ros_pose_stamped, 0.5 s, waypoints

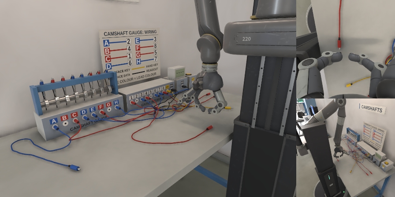R -47 -229 922, 0 0 -100, -9 -100 0, 14, tips 0 -20 158, 30 125 157, 0 17 160, -30 124 157. Base. Camera 673 132 1255, -68 -66 -33, -69 73 -4
pose: {position: {x: -0.0472, y: -0.2289, z: 0.9215}, orientation: {x: -0.999, y: 0.046, z: -0.002, w: 0.000}}
gripper: {position: 0.0144}
thumb: {thumb_x: 0.0000, thumb_y: -0.0202, thumb_z: 0.1580}
index: {index_x: 0.0303, index_y: 0.1246, index_z: 0.1566}
middle: {middle_x: 0.0000, middle_y: 0.0175, middle_z: 0.1602}
ring: {ring_x: -0.0303, ring_y: 0.1244, ring_z: 0.1572}
base: {forward: 0.0000, left: 0.0000, turn_left: 0.000}

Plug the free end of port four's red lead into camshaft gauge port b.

pose: {position: {x: -0.0147, y: -0.2095, z: 0.8589}, orientation: {x: -0.999, y: 0.045, z: -0.001, w: 0.001}}
gripper: {position: 0.0142}
thumb: {thumb_x: 0.0000, thumb_y: -0.0198, thumb_z: 0.1581}
index: {index_x: 0.0303, index_y: 0.1242, index_z: 0.1570}
middle: {middle_x: 0.0000, middle_y: 0.0174, middle_z: 0.1597}
ring: {ring_x: -0.0303, ring_y: 0.1249, ring_z: 0.1573}
